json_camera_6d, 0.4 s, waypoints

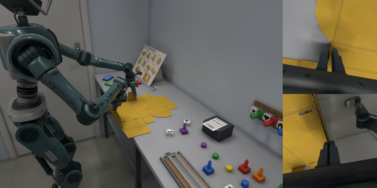R -164 88 1221, -23 71 67, -90 10 -42, 3. L -49 0 1449, 19 84 51, 41 40 -82, 10. Base. Camera 1456, 0 -90 -44
{"right": {"position": [-0.164, 0.088, 1.221], "rotation": [0.363, 0.701, -0.614, -0.903, 0.100, -0.418], "gripper": 0.003}, "left": {"position": [-0.049, 0.000, 1.449], "rotation": [0.891, -0.369, 0.263, 0.409, 0.405, -0.818], "gripper": 0.010}, "base": [0.000, 0.000, 0.000]}

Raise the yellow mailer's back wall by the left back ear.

{"right": {"position": [-0.164, 0.089, 1.221], "rotation": [0.361, 0.703, -0.613, -0.901, 0.094, -0.424], "gripper": 0.000}, "left": {"position": [-0.049, 0.000, 1.450], "rotation": [0.891, -0.370, 0.264, 0.411, 0.405, -0.817], "gripper": 0.001}, "base": [0.000, 0.000, 0.000]}
